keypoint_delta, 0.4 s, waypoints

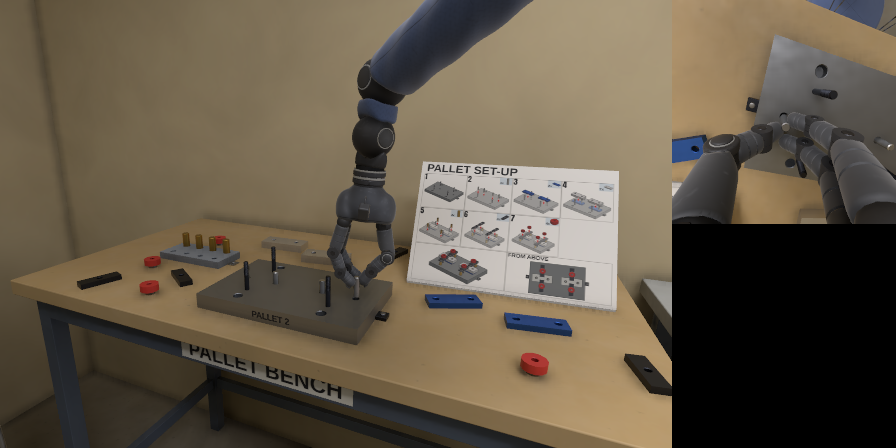R 47 303 742, -8 100 -3, -98 -7 19, 0, tips 0 -12 176, 15 13 178, -15 4 175. Base. Camera 1239, 0 26 97, 100 -1 0

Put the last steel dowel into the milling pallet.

R500510500500501500500501500t500505498i500490496m500500500 B500500500
